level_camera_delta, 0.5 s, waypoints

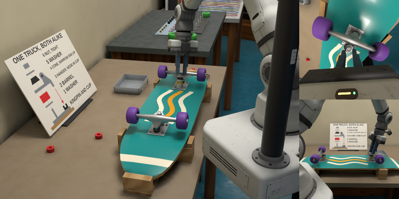R 111 524 1373, -8 97 -24, 97 13 20, 18. Base. Camera 1489, -1 43 90, 100 3 0

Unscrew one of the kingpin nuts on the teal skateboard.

R493501502492610472500 B500500500
